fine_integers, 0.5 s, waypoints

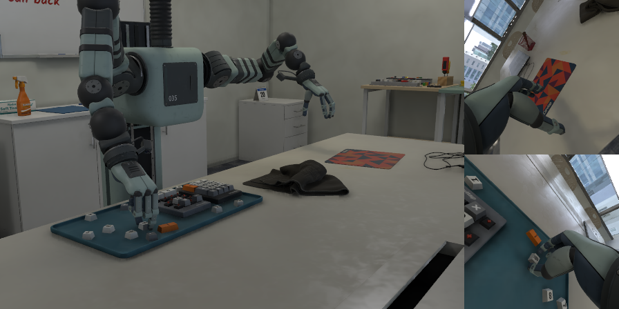R 484 -474 18, 0 0 -100, 99 -17 0, 13, tips 13 21 104, 13 57 105, 5 36 62, -8 34 55. L 377 377 128, 1 0 -100, -100 8 -1, 77, tips 12 6 104, 17 -82 106, 4 -85 105, -11 -85 102. Base. Camera 1171 -1070 334, -61 77 -20, 78 62 -1
48434,-47388,1756,-24012,-20206,-8,1309,1256,2114,10425,1310,5721,10547,539,3643,6229,-840,3357,5499,37686,37747,12789,-21279,23079,-94,7665,1229,598,10425,1742,-8175,10645,351,-8479,10499,-1072,-8489,10246,0,0,0

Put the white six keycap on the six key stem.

48430,-47306,1579,-24016,-20214,-14,653,1257,2468,10423,1286,5151,10542,535,3661,6181,-844,3371,5463,37678,37755,12787,-21280,23078,-99,7691,1237,646,10446,1778,-8505,10530,366,-8478,10515,-1127,-8449,10225,-2,1,-3
